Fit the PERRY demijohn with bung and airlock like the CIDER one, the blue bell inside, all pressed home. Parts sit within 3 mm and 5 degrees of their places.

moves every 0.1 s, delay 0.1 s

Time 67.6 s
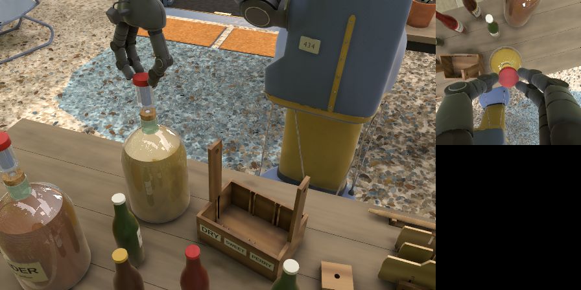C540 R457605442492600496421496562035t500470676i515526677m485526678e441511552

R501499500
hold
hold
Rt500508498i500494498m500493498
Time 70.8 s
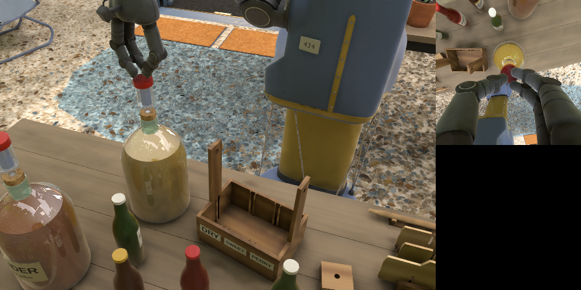C540 R457601441500600500421500562004t500488674i515514677m485513677e442510551

Rt500499501i500499501m500500501
R501501501t500504498i500496499m500496499
R501503501t500491504i500505503m500505503
R501505501
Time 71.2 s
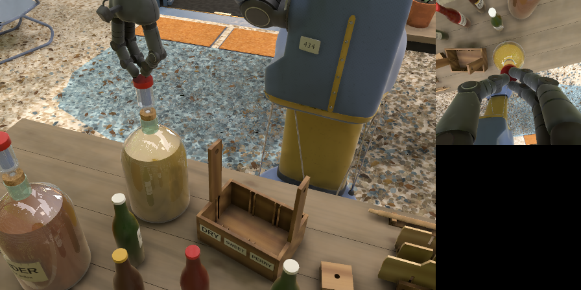C540 R457601441500600500421500562000t500490674i515510677m485510676e442510551

R501505500
R501505500
R501507500t500497501i500503501m500503501
R501510500t500496501
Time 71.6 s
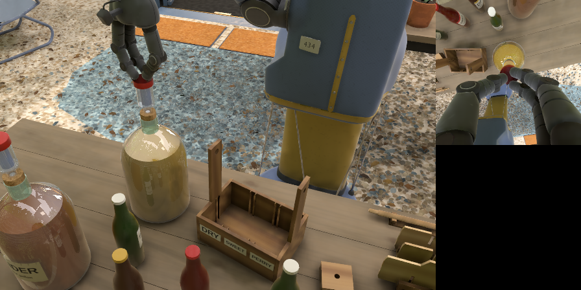C540 R457602441500600500421501562003t500487676i515512677m485512677e441511551

R501511500i500504501m500504501
R501513500t500495503m500504502
R500515500t500495503i500504502
R500499500t500499501i500500501m500501501
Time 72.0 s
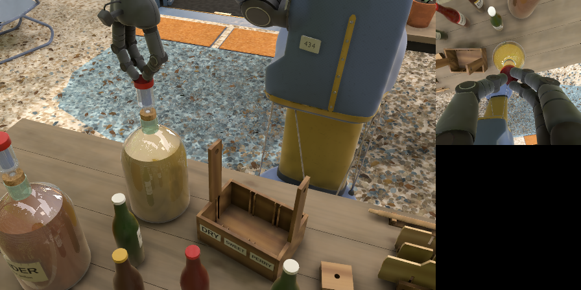C540 R457603441500600499421501562003t500487675i515513677m485512676e441512550

R500499500500500500500t500504498i500496499m500496499
Rt500511495i500490496m500491496
Rm500491497
Ri500494498
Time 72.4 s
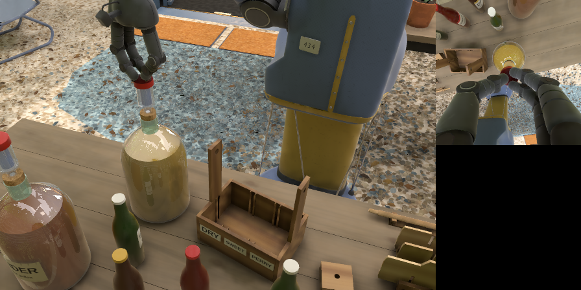C540 R457603441501600500421501562000t500491673i515509676m485509676e441512550

Rt500504499
R502496501t500485504i500513503m500513503
R502489501t500477504i500521503m500521503
R503480503498500501500t500471504i500528503m500528503
